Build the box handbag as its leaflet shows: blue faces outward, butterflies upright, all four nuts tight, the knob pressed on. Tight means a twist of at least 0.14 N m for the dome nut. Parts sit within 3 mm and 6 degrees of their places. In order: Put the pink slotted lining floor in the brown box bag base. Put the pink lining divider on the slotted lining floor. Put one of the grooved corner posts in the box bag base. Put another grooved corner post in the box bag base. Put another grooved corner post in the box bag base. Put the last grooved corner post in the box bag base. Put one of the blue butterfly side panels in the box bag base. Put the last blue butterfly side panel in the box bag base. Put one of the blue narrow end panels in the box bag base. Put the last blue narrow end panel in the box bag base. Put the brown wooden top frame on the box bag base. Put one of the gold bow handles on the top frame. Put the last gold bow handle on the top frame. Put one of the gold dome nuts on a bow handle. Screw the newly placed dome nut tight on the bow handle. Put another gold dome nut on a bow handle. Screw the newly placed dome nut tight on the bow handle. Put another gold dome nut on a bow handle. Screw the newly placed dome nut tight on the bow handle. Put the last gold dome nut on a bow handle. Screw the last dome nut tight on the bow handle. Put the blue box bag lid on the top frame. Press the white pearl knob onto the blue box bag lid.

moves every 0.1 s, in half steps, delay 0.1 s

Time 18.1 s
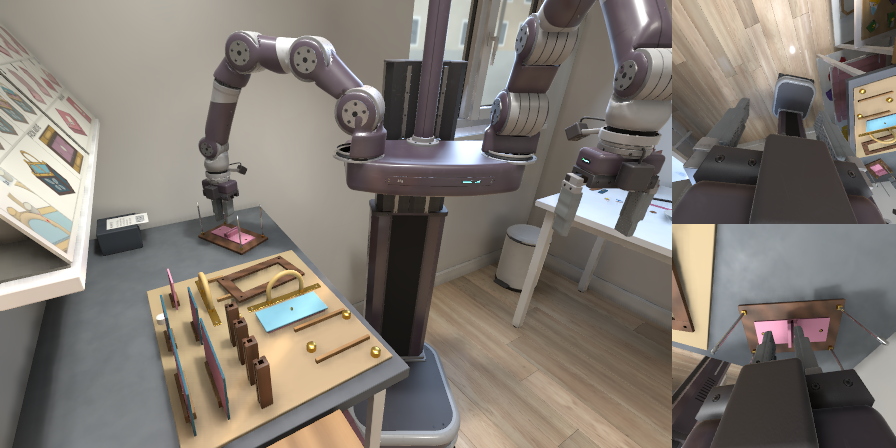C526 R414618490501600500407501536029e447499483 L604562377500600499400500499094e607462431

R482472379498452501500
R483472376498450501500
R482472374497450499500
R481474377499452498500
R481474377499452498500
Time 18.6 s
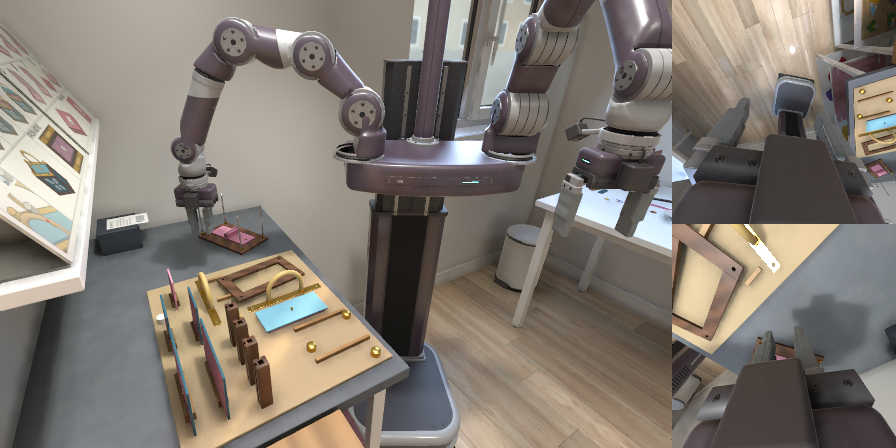C526 R409611458501600501400501492029e447495461 L604562377500600499400500499094e607462431

R481474377498452501500
R482476382498454501500
R482484396497458499500
R487500417497466499500
R490520439498474501500
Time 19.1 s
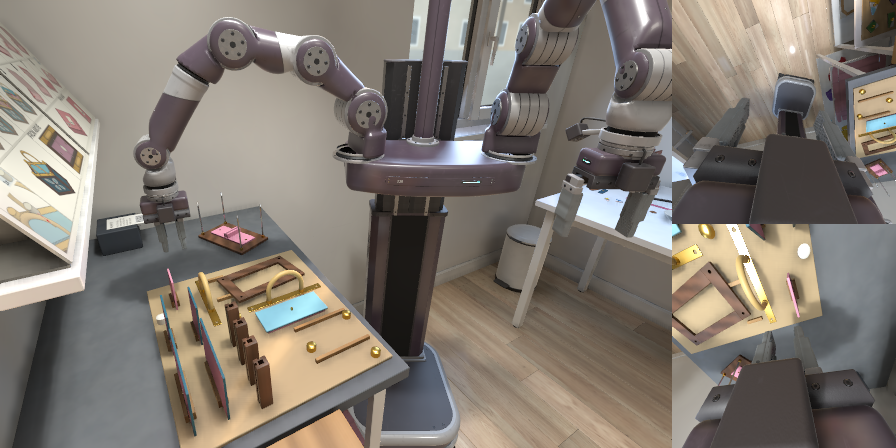C526 R404607429501600501411501455029e448498444 L604562377500600499400500499094e607462431

R493536458498484501500
R497546478498492501500
R500540493498496501500
R502520499
hold
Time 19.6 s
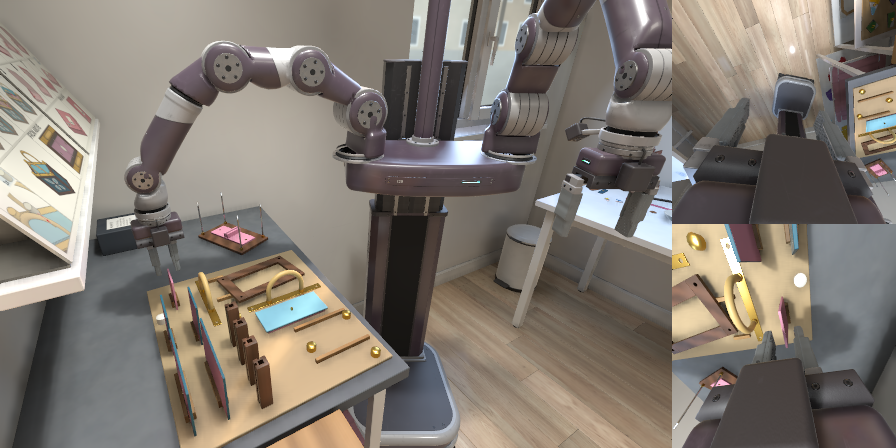C526 R403617422501600501415501447029e446507440 L604562377500600499400500499094e607462431

hold
R502498503
hold
hold
R501498504
hold
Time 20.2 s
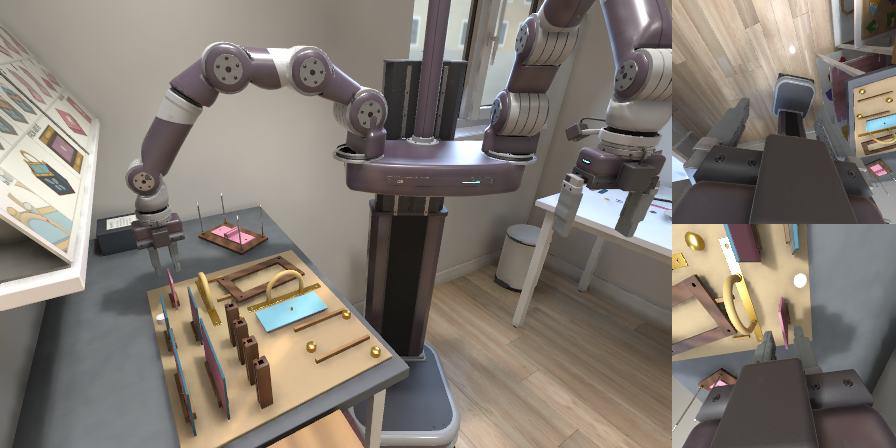C526 R403617423500600500415500447029e446507440 L604562377500600499400500499094e607462431

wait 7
R504496502
hold
hold
hold
R500520500
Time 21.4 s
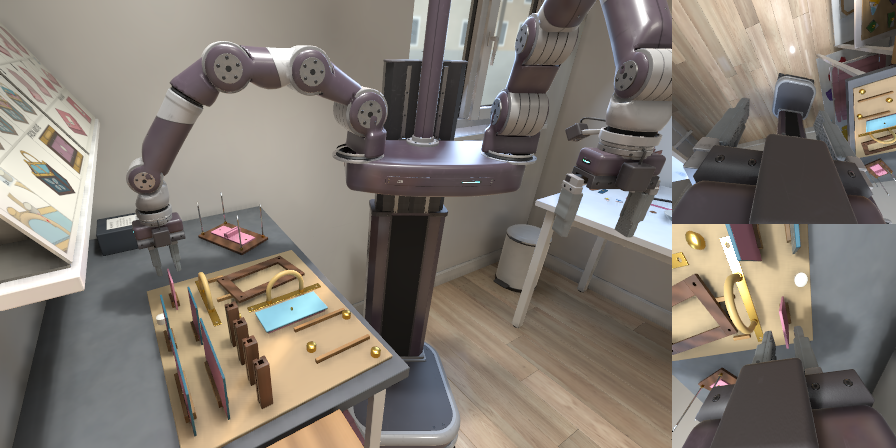C526 R404617423500600500415500447029e446506440 L604562377500600499400500499094e607462431

R501540497497500499500
R501542497
R500530500
R501514502
hold
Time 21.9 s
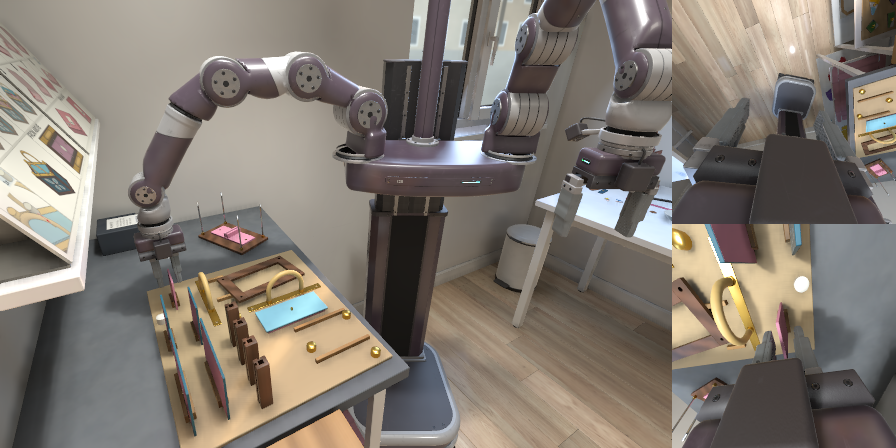C526 R403625422501600499415500447029e444514440 L604562377500600499400500499094e607462431

hold
R502498503500500500471
hold
hold
hold
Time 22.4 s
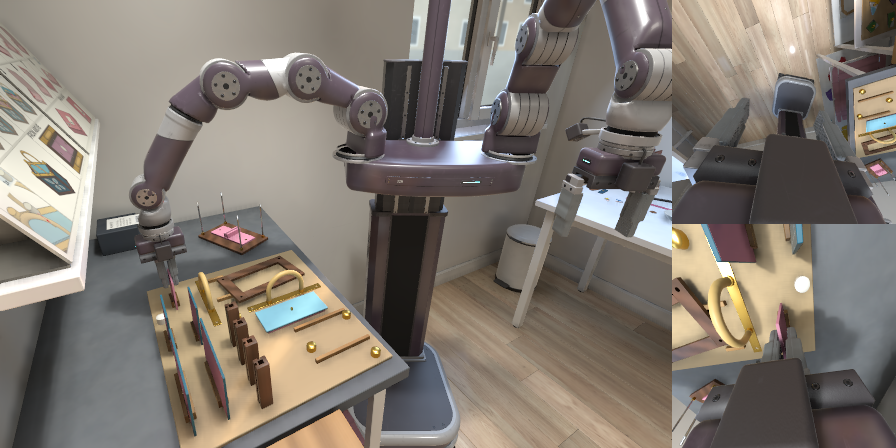C526 R403626422501600499415500447003e444514440 L604562377500600499400500499094e607462431

hold
hold
R503470501
R502440503
R504412509500504500500
R505400518500506500500
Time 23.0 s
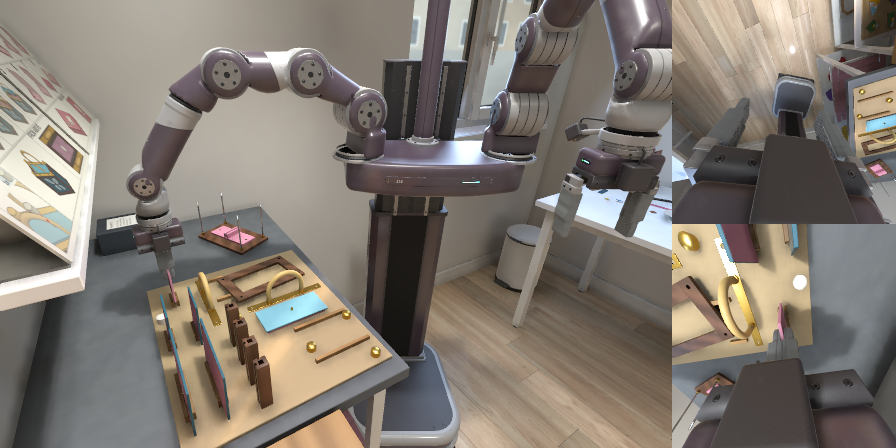C526 R403615423500600499414500448002e447505441 L604562377500600500400500499094e607462431

R508410536502512499500
R510430554502520499500
R513456576502530499500
R518476597502538499500
R521490612500542500500
